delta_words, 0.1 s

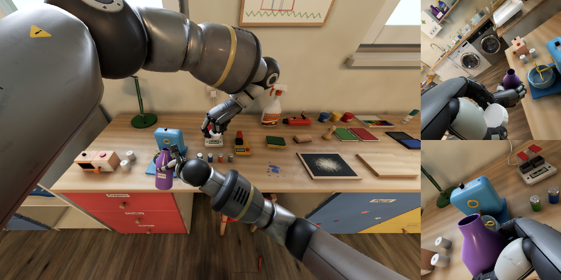R -170 423 320, -90 42 9, 30 46 84, 50, tips 12 10 105, 18 73 105, 3 73 105, -11 72 102, -23 73 92. L 16 277 337, -9 100 -2, 95 9 30, 30, tips 14 -19 104, 21 -62 105, 5 -62 105, -8 -36 47, -18 -35 43. Camera 552, 0 67 74, 100 0 0

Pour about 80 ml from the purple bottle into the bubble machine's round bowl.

R left 38 down 5 near 4 tipnear 6 ccw 1 close 15t504532492i499481498m499490499r500494500l500500500 L near 1 close 15t503468487i498517495m500516494r500500500l501501500
